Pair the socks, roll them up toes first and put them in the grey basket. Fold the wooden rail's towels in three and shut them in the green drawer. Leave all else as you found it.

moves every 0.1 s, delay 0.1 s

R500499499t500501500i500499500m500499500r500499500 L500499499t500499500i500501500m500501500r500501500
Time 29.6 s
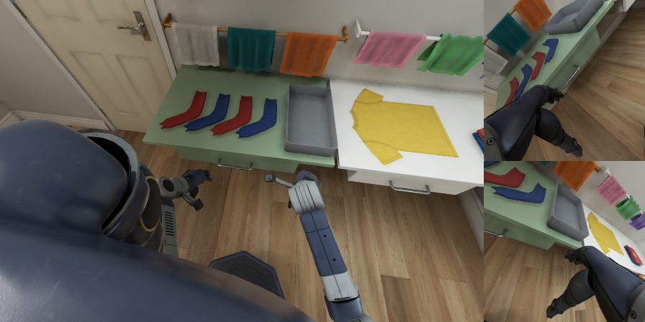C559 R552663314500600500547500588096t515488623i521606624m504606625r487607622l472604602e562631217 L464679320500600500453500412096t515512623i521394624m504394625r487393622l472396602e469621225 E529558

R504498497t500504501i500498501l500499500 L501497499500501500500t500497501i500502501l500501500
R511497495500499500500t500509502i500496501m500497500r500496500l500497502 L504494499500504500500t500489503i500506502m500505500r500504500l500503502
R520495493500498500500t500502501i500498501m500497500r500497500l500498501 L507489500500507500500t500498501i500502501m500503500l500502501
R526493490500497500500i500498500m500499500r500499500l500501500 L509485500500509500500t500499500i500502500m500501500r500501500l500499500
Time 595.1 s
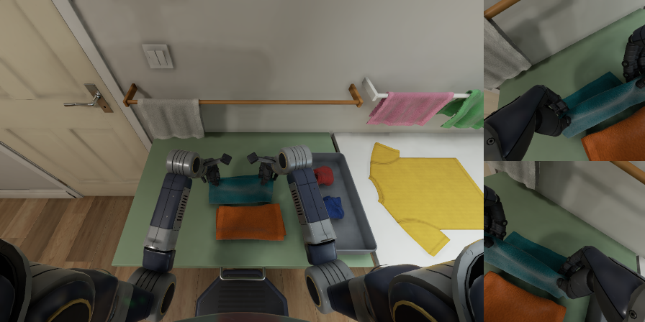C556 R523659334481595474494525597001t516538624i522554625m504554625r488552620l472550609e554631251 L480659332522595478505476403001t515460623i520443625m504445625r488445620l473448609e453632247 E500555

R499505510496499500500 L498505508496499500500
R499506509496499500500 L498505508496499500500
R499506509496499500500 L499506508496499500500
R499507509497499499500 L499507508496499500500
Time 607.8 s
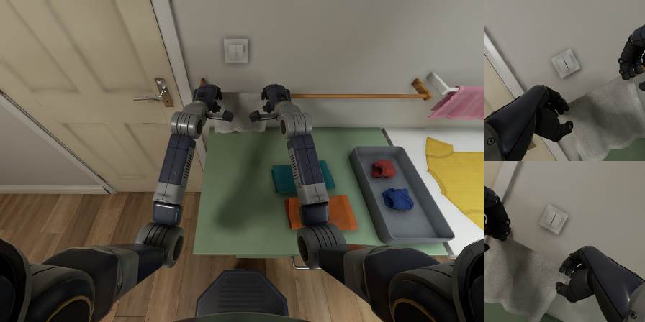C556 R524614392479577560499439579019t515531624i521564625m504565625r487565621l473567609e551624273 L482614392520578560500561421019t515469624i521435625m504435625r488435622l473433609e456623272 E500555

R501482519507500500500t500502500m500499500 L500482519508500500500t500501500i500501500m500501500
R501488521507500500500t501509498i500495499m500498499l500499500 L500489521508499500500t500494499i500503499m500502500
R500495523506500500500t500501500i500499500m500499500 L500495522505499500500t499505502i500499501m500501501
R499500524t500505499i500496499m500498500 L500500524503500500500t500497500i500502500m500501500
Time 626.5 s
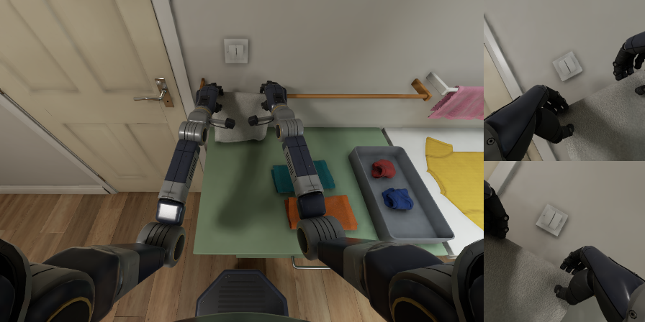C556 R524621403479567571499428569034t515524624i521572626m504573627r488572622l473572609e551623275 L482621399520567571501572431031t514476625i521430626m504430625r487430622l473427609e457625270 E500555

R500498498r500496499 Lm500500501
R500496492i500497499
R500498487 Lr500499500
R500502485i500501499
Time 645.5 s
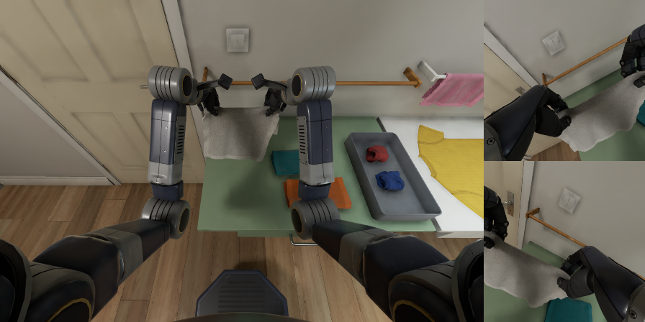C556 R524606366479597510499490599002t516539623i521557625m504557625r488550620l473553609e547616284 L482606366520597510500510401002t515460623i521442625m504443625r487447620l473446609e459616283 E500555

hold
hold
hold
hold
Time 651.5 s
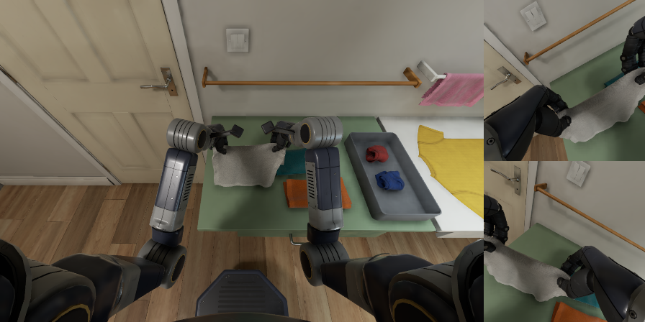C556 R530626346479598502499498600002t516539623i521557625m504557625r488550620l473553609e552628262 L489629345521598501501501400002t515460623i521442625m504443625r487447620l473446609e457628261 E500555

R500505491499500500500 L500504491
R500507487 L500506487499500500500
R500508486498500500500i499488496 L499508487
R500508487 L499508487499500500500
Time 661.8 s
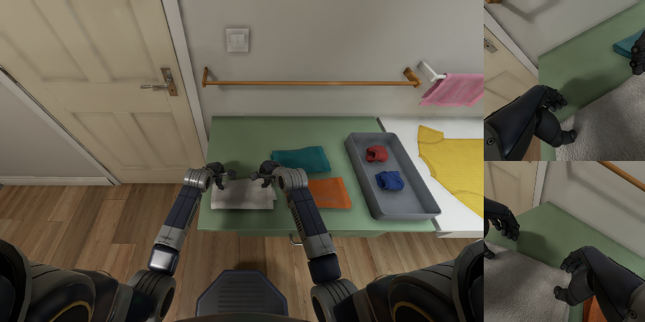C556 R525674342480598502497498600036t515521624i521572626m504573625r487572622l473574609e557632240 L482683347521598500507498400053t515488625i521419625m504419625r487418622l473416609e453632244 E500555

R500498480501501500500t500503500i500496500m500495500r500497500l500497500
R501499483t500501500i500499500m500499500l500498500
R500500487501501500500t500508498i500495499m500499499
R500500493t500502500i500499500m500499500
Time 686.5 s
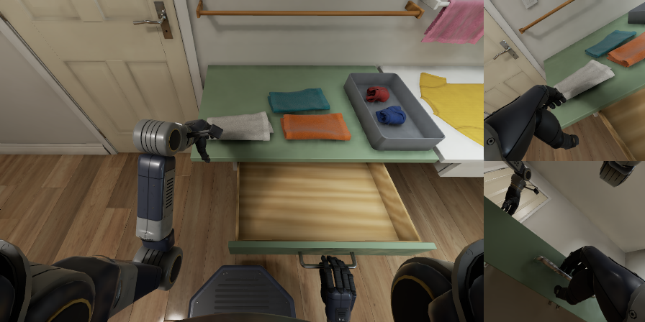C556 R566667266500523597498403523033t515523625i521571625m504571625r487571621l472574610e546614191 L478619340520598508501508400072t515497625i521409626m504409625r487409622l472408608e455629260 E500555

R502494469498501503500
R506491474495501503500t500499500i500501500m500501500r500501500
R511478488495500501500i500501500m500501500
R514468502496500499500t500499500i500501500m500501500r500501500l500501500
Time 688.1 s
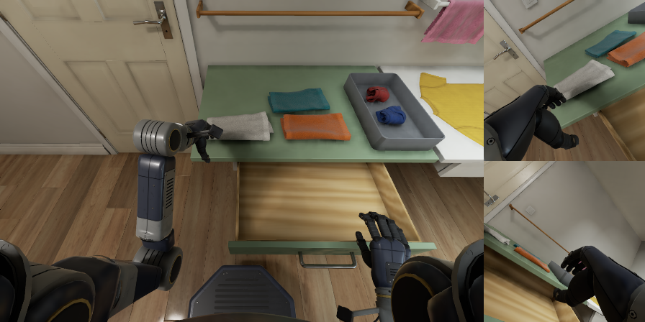C556 R583626287514554583506416554045t515517625i521577625m504577626r487577621l472579610e540588173 L478619340520598508501508400072t515497625i521409626m504409625r487409622l472408608e455629260 E500555

R508486533497512502500t500498500e503521510
R504492531495510505500t500497500i500502500m500502500r500502500e501524513
R501499527493508507500e502524515
R498503523491506508500t500498500i500502500m500502500r500502500l500502500
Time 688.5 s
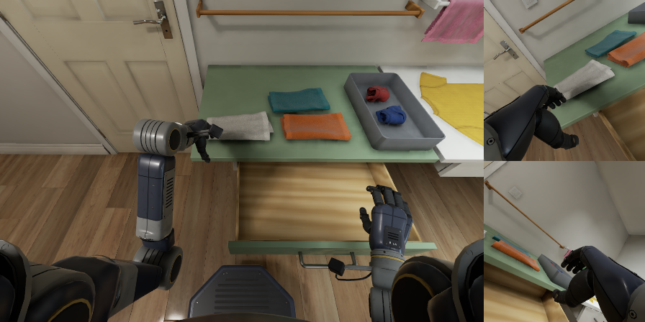C556 R586621299524559577517419556049t515515625i521578625m504579626r487580621l472582610e541595176 L478618340520598508501508400072t515497625i521409626m504409625r487409622l472408608e456629260 E500555

R492503522491502508500
R485502522491499509500t500498500i500502500m500502500r501502500l500502500
R478500523490497509500
R473498523490494509500t500498500i500502500m500502500r500502500l500502500
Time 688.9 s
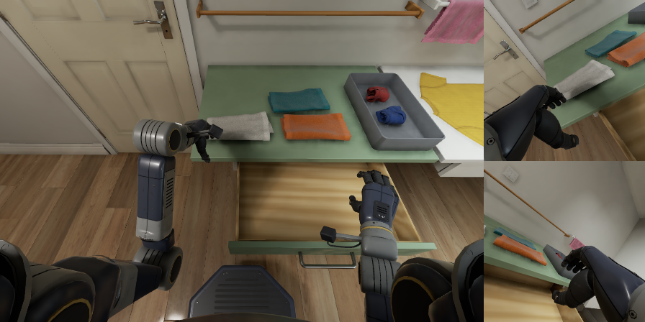C556 R581623310517573566530432567053t515512625i521581625m504581626r488582621l472584610e550609184 L478619340520598508501508400072t515497625i521409626m504409625r487409622l472408608e455629260 E500555

R469496522491492508500i500502500
R467496521491491507500t500497500i500503500m500503500r500503500l500502500
R466496521490490507500t500498500r500502500
R466498522490490506500t500497500i500503500m500503500r500503500l500502500 L500500500t500501500r500499500l500499500
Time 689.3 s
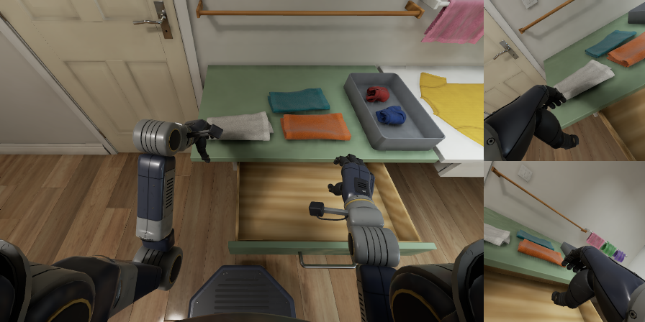C556 R567621320500583556528447580058t515510625i521584625m504584626r488584621l472587610e561621200 L478619340520598508501508400072t515497625i521409626m504409625r487409622l472408608e455629260 E500555

R468504524490490504500 L501501505499500500500
R470510526489490503500t500497500i500502500m500502500r500502500l500502499 L502503510498500500500t500501500i500499500m500499500r500499500
R471511528488491502500 L503505515498500499500
R472509530489492502500t500497500i500503500m500503500r500502500l500502499 L504506518498500499500
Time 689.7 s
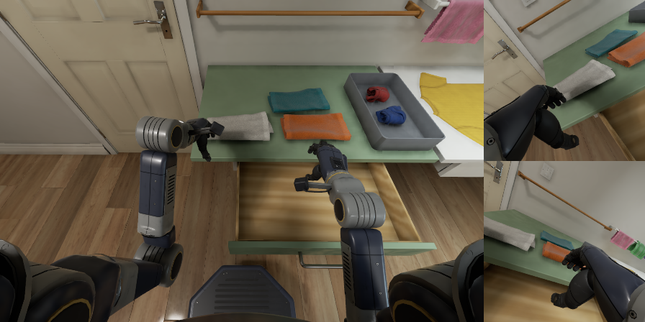C556 R552624331487591540518462591064t515507625i521586625m504586626r487587621l473588609e559631224 L479620343520598506501506400074t515498625i521409626m504409625r487408622l473408608e456628263 E500555

R473506530490492502500i500502500r500502500l501500500 L503507521497500500500
R475501531491493501500t500498500i500502500r500503500l501500500 L503507522497500500500
R477497533492494501500r500502500 L503508522497500500500
R477496535492495501500t500498500i500502500m500502500r500502500l500501500 L503508523497500500500
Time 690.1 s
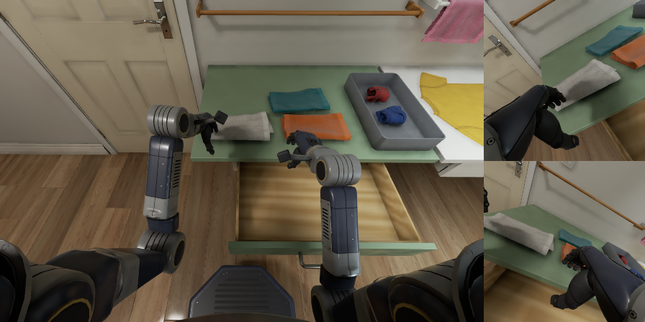C556 R541627342482595525508476597068t515505625i521588625m504589626r487589621l473589609e555632243 L480623351521598502501502400074t515498625i521409626m504408625r487408622l473408608e457626268 E500555

R476498536491495502500 L502508523498500500500
R477500536489496502500t500498500i500502500m500502500r500502500l499502499 L502509522498500500500
R480501534488497501500l499503499 L502509520498500500500
R483502530490498501500t500498500i500502500m500501500 L501507518498500500500
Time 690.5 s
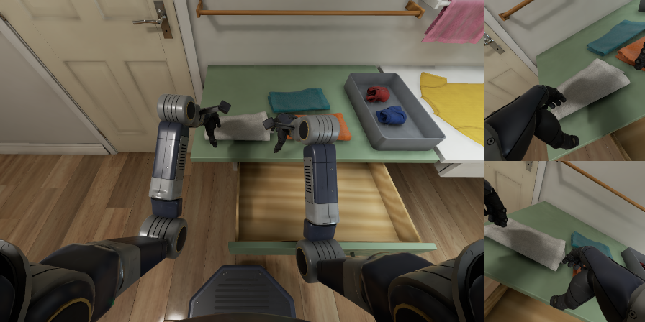C556 R531627358479597509501491600072t515503625i521590625m504590626r487591622l473590609e549627266 L481627362521598497500497400074t515498625i521409626m504408625r487408622l473408608e458622275 E500555

R489502522492499501500 L500505514
R494502514495500501500 L500504509499499500500
hold
hold
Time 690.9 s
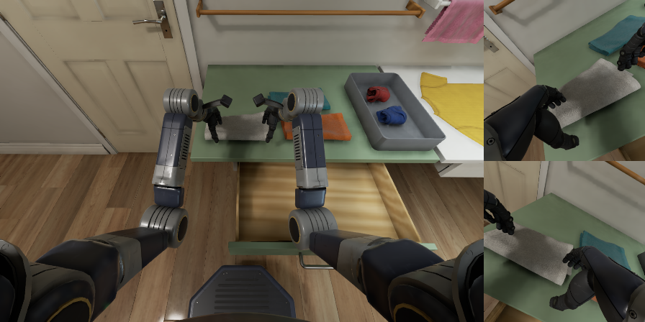C556 R525628368478597495499505600075t515502625i521592625m503591626r487592621l472594608e546619279 L481630368521598495501494400074t515498625i521409626m504408625r487408622l473408608e458619279 E500555

R500499499 L500499499
hold
hold
R499501499 L500500499
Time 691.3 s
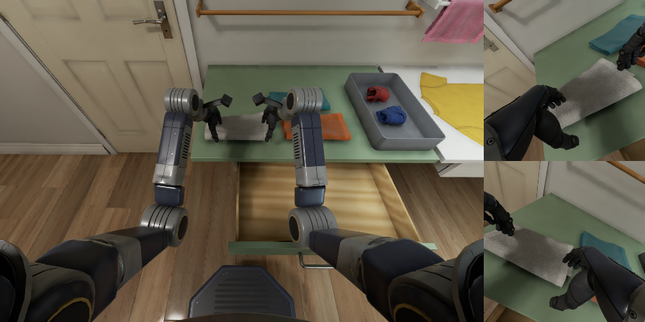C556 R525628368477597496499504600075t515502625i521592625m503591626r487592621l472594608e546619279 L481630369521598495501494400074t515498625i521409626m504408625r487408622l473408608e458619279 E500555

R499503499 L500501499501501500500
R498505500 L500502499
R497507500500500499500 L500504499501500500500
R497508500 L500505499
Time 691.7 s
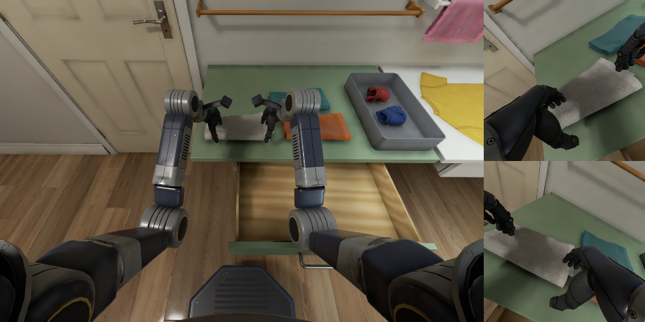C556 R524630369478597496499504600075t515502625i521592625m503591626r487592621l472594608e545619279 L481631369521598496500495400074t515498625i521409626m504408625r487408622l473408608e458620279 E500555

R498508500501500499500 L500505499501500500500
R499508500 L500505499
R499507499 L500506499
R500507499 L500507499
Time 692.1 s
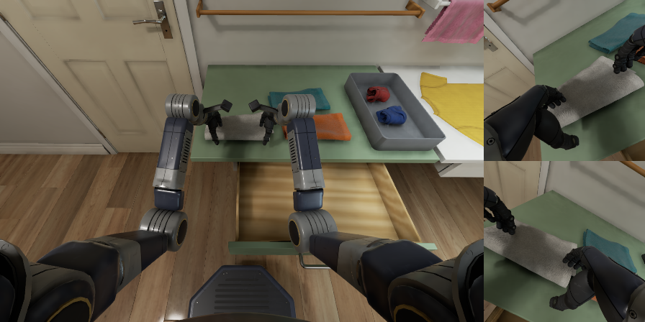C556 R523634369479598496499504600075t515502625i521592625m503591626r487592621l472594608e546621277 L481634369521598496500496400074t515498625i521409626m504408625r487408622l473408608e458621277 E500555

R500508499 L500507499
R500508499 L500507499
R500506499 L500506499
R500504500 L500505499
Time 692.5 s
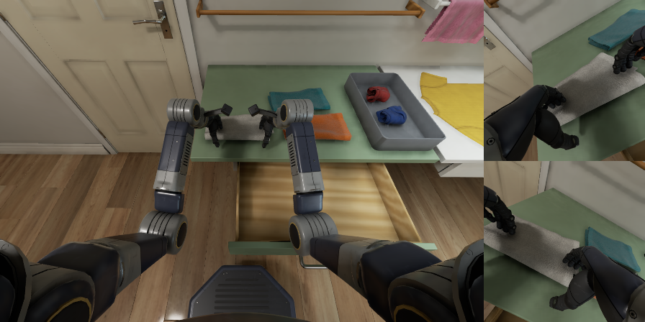C556 R523637369479598496499504600075t515502625i521592625m503591626r487592621l472594608e546621276 L481637369521598496500496400074t515498625i521409626m504408625r487408622l473408608e458621276 E500555

R500504500m501501500 L500504499
hold
R500501499499500499500 Lr501499500
R500501499m500501500 Lm501500500
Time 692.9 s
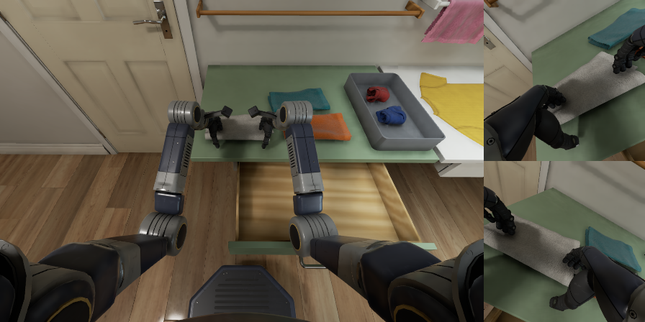C556 R523638369479598497499503600075t515501625i521592625m504591625r488592621l472594608e546622276 L481638369521598497500497400074t515498625i521409626m504408625r487408622l473408608e458622276 E500555

hold
R500501498r500501500
R500501495 L501501496r500498500
R500501492m500501500 L501501492
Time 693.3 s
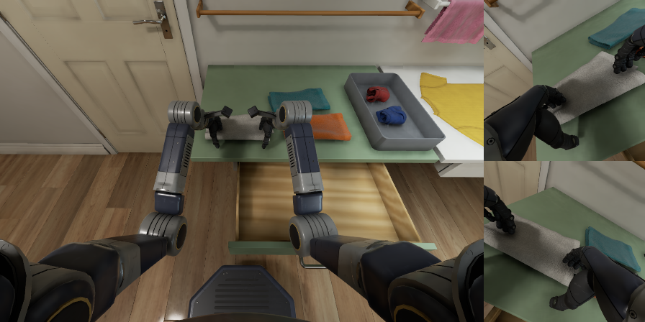C556 R523638369480598497499503600075t515501625i521592625m504592625r488593621l472594608e546621276 L481638369521598497501497400074t515498625i521409626m505408625r488408622l473408608e458622276 E500555

R500501489 L500501488
R500501486 L500501486m499500501r499500500
R500501485 L500501485m499501501
R500501485r500499501 L500501485r499501500
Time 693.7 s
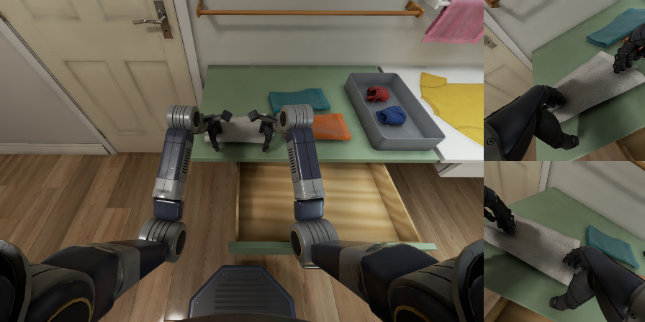C556 R523638364480598497499503600076t515501625i521592625m504593625r488593621l472594608e546623273 L481638364521598497500497400075t515498625i521408626m504407625r488406622l473408608e457624272 E500555

R500501485m500499501 L500501485
R500501486499500501500m500498501r500498500 L500501486m500502500r500502500
R500501487 L501501487
R500502487500500500500m499498500 L501501488m500502500
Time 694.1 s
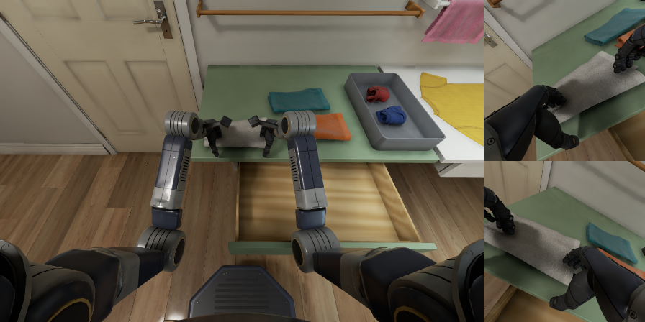C556 R524638359479598497500503600076t515501625i521592625m504593626r488592622l472594608e547625268 L481638359521598497500497400075t515498625i521408626m504407626r487407621l473408608e457626268 E500555

R500502488 L500502489500500500500m500502500r500502500
R500502489501500500500m499498500 L500502489502500500500
R500502490505500500500 L500502489505500499500m500502500
R500504490507500500500 L500503489507500499500
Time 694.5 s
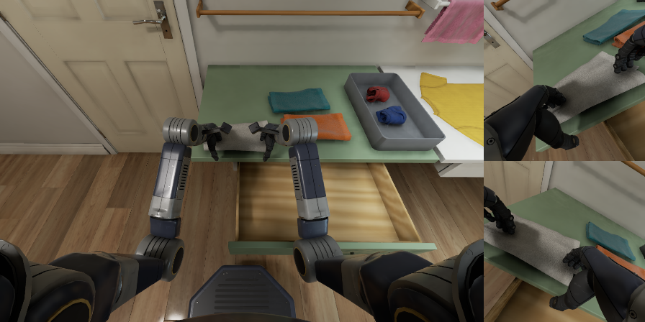C556 R524638354479598502500498600076t515501625i521592625m504592625r488592622l472594608e549628262 L481638354521598502500502400075t515498625i521408626m504408626r488408621l473408608e456628261 E500555

R499505489508500500500 L500504490508500500500
R499505490509500500500 L501505491508500500500
R499505491509500500500m500498500 L501505491508500500500
R500505492508500500500r499500500 L500505491509500500500m500502499r499501500
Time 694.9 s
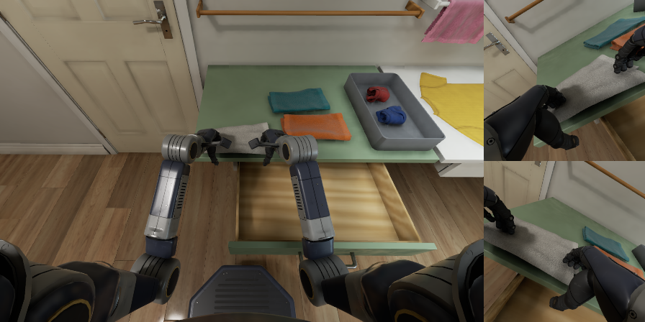C556 R524640352479597513500486599075t515501625i521592625m504592625r488592622l472594608e551631254 L481640352521597513500513401074t515498625i521408626m504408626r488408621l473408608e455631254 E500555

R500506492508500500500 L500506492509500500500
R500506493508500500500t500499500m500499500r500497500l500498501 L500505493508500500500m500501500r500504500l500502501
R500505493508500500500t501505500i499497500m500498500r500494500l500495502 L500505494508500499500t500495500i500503500m500502500r500506500l500504501
R500505494509500500500t500503500i500496500m500496500r500497500l500498501 L500505494509500499500t500497500m500503501r500503500l500501500
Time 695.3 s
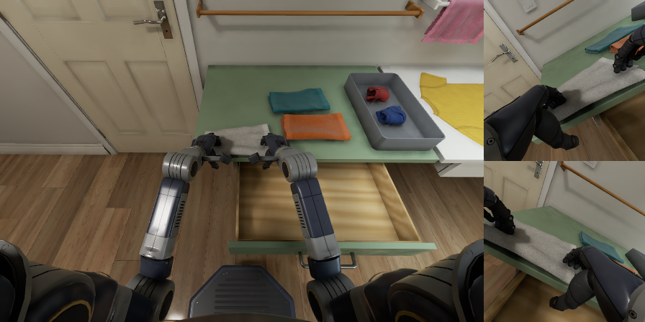C556 R524642350479594528500472596075t515502625i521592625m504592625r487590621l472591608e555632242 L481642349521594528500528404073t515497625i521409626m504409625r487410621l473410609e452632241 E500555

R499505494509500500500t500503500r500499500 L500504494509500500500t500493500i500504500m500503500r500505500l500502500
R499504494508500500500t500506500i500496500r500495500l500497500 L500504495508500500500t500501500i500501500m500501500r500502500
R500504495508500500500t500499500i500499500m500499500r500499500 L500504496508500500500t500497500i500502500m500502500r500505500l500503500
R500504496509500500500t500503500i500496500m500495500r500496500l500497500 L500504496509500500500t501488499i500507500m500504500r500506500l500503500
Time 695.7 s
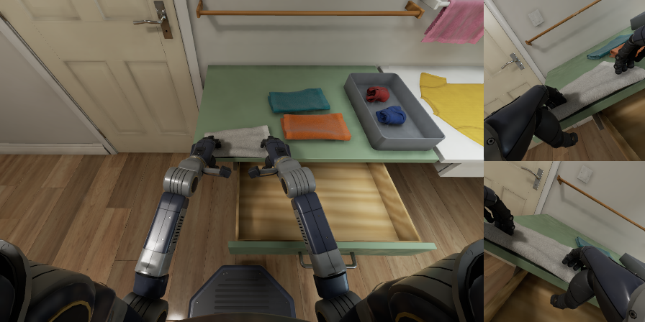C556 R524643348479590539500460592067t515507625i521588625m504590625r487588621l473588609e558632235 L481643348521590539500539408067t515493625i521412625m504411625r487411621l473412609e451632234 E500555

R500504496509500500500t500502500i500496500m500495500 L500503496509500500500t500497500i500504500m500505500r500504500l499501500
R500503496508500501500i500495500r500495500l500497500 L500503496508500499500t500493500i500505500r500506500l499503500
R500502497508500501500t500503500i500496500m500495500r500496500 L500503496508499499500t500502500i500501500m500501500r500504501
R500502497508500500500t500503500i500495500m500495500r500495500l500496500 L500502497508499500500t500498500i500505500m500505500r500505500l500503500
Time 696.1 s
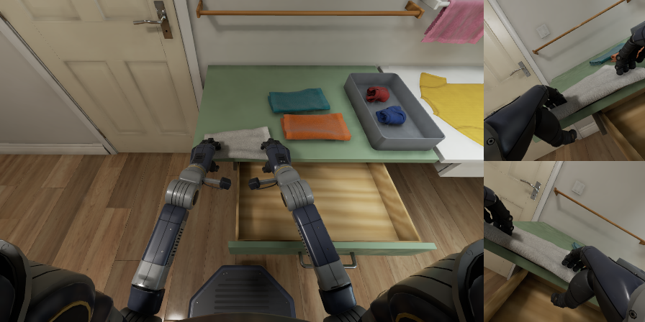C556 R524644348479584550500448586062t515509625i521584625m504587625r487585621l473585609e561632228 L481644348521584550500552414055t515486625i521417625m504415625r488416621l472416609e450632227 E500555

R500502497508500500500i500495500m500495500r500495500 L500502497508500500500r500504500l500502500
R500501498508500500500t500503500i500495500m500495500r500495500l500496500 L500501498508500500500t500497500i500505500m500505500r500505500l500503500
R500501498507500500500t500503500i500496500m500495500r500496500 L500501498507500500500i500504500m500505500r500505500l500503500
R499501498506500500500t500504500i500496500m500495500r500496500l500497500 L500501498506500500500t500497500i500504500m500505500r500505500l500503500
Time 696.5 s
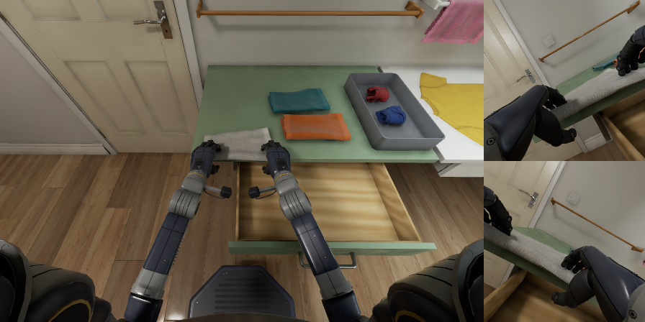C556 R524644347479576561500437578052t515512625i521579625m504581625r487579622l473580609e562631223 L481644347520576561500563422048t515484625i521422626m504420625r488420622l472420609e449630221 E500555

R499501498505500500500t500504500m500495500 L500501498505500500500i500502500m500501500r500506500l500504500
R500501498503500500500t500504500 L500501498503500499500t500491499i500505499m500502500r500506500l500505500
Rt500505499i500496499r500494500l500495500 Lt500499500i500501500m500501500r500503500l500502500
Rt500501500i500499500m500499500r500497500l500498500 L501500499500500500500m500502500l500499500
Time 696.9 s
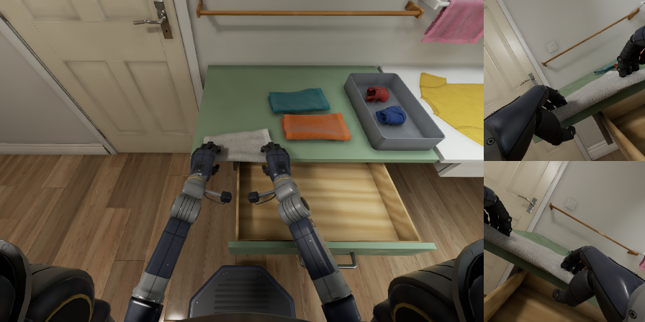C556 R524644347479573565500433575044t515517625i521576625m504578626r487576622l473577609e562630221 L481644347521573565501567425040t515478624i521425625m504423625r487424622l473425609e450630219 E500555

Rt500501500m500498500l499500500 Lm500502500r500499500l500497500
Rr501502500l500503500 L500500500
Rm500497500l500502500 Lt500501500m500502500
R500500500501500500500t500499500i499501500m500498499r501503500l500502500 Lm500502500
R499499500502500500500i499502500 Lr500501499
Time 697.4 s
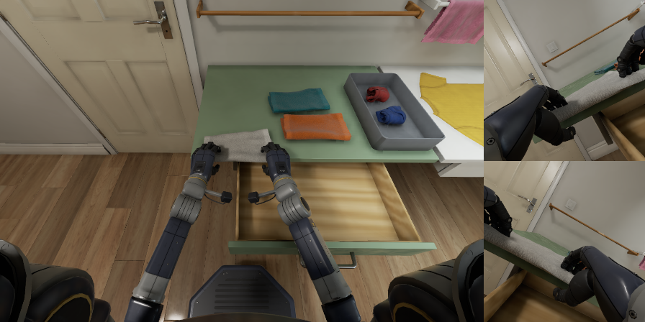C556 R524644347479573565500433574043t515518625i521576625m504577626r488577622l473578609e562630221 L481644347521573565500567425043t515482624i521424626m504423625r488423622l473422609e450630220 E500555

R500498499503501500500t500497500i499504500m500501499r500504500l500503500 Lm500503500
R500498499504500500500i500504500 Li499500500
R501498501502500500500t500495500i500504500m500504500r499503500l500504500 Lr500501500
R501498503497501500500 Lm499502500
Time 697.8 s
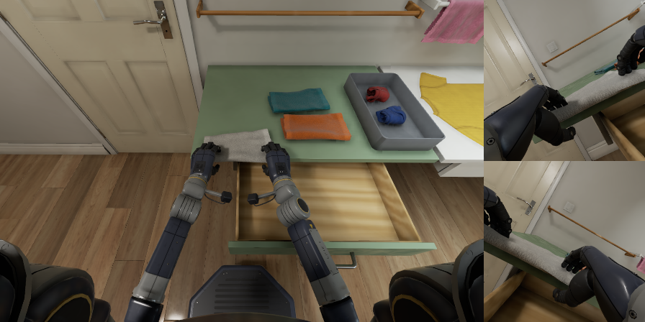C556 R524643347479570568500430571048t515515625i520580625m504578625r488581622l473581609e560630220 L481644347521573565500567425043t515482624i521424626m504424626r488423621l473422609e450630220 E500555

R500497504493500500500t500496500i501503500m500505501r500503500l500504500
R499498504492499500500m500503500r500502500
R499499502492500500500t500500499i500499500m499500500r500499500l500499500 Li501500500m500502499r500501501
R499501501492500500500t500501500i500499500m500499500r500499500l500498500
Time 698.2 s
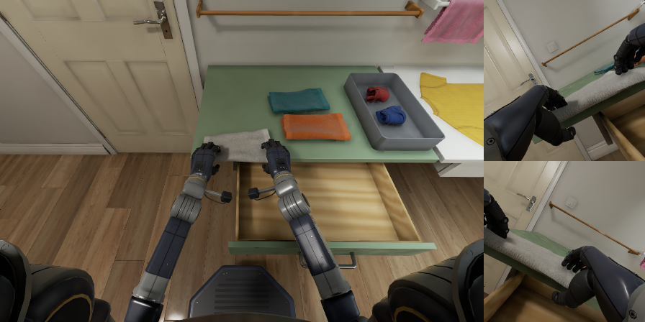C556 R524643349479575562500436577056t515511625i521583625m504583625r488583622l473586609e562631224 L481644347521573565500567425042t515482624i520424626m503424626r487423621l473422609e449630220 E500555

R499501499495500500500t500503500r500494500l500494500 Lt500499500i500501500m500503499r500502501l500501500
R499501498500500500500t501511500i500495500m500497500 Li500501500r500502500
R501501497504500500500t500505500m500495500 L500500498501500500500t500497500i500502500m500501500r500506500l500506500
R501501496505500500500t500502500m500495500e506498493 Lt500492499i500504500m501502500l500506500
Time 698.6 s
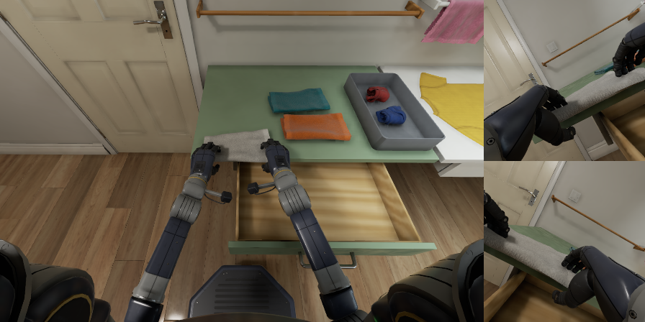C556 R523644349479579557500441581051t515515624i521581625m504582625r487579622l473580609e562631226 L481644347521573565500567425041t515481624i521425626m503425625r487424622l473422609e450630220 E500555

R500501495505500500500t500501500i500496500m500495500r500496500l500497500 L500500498t500498500i500502500m501501500r500506499l500505500
R499500495505500500500t499500500i500499500m500499500r500495500l500496500 L500500498t500494499i500504499m500503500r500505499l500503500
R500500496504500500500t500510498i500494499m500497499r500495500l500496500 L500500498500500500500t500501500i500502500m499500500r500504499l500501500
R499500496503500500500t502524494i500487497m500493498r500496500l500497500 L500499498t500496499i500504499m500501499r500505500l500502500
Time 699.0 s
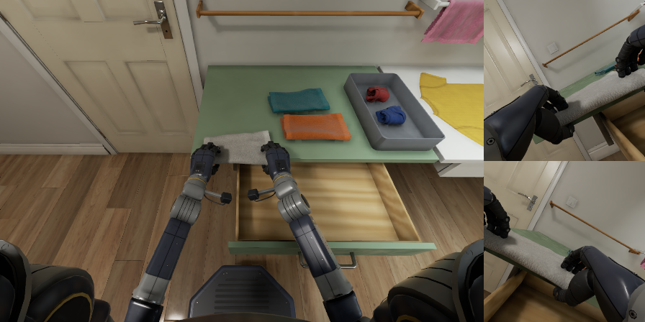C556 R524644347479574564500435576043t515519624i521576625m504578625r487575622l473576609e563630222 L481643347521572566500568426033t515476624i521428625m504427625r487428622l473429609e450630219 E500555

R499499496502500500500t504535488i499481495m500490497r500496500l500497500 L500499497501500500500t501487497i500508499m500504499
R500498497502500500500t503529489i499483496m500490498r500496500l500496500 L500499497t502477494i500513497m501506499
R500498497i500486497m500491499r500494500l500495500 L500499498t503471489i499516495m500509498r500504499l500502500
R500499497501500500500t501513495i500486497m500493499r500494500l500495500 L500499498t502479492i499514496m500508498r500505499l500503500
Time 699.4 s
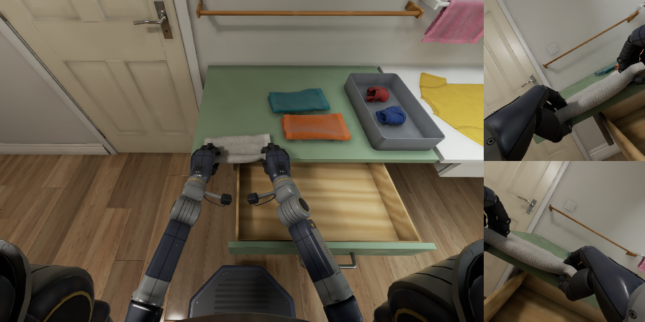C556 R523643346479572566500432573009t517544618i520566623m504569623r487571622l473573609e563630221 L481643346520571567500568427018t516465622i521434624m504430624r487430622l473430609e450630218 E500555

Rt501514494i500484496m500493499r500495500l500495500 L500499498t502484493i499514496m500507498r500506500l500504500
R501499498t501514495m500493499r500495500l500495500 L500499498501500500500t502486494i500513497m500506499r500505500l500504500
R500499498501500500500t501515494i499483495l500496500 L499499498t502483493i500515496m500507499r500505500l500504500
R500499498t501514494m501493499r500496500l500496500 L500499497r500505499l500503500
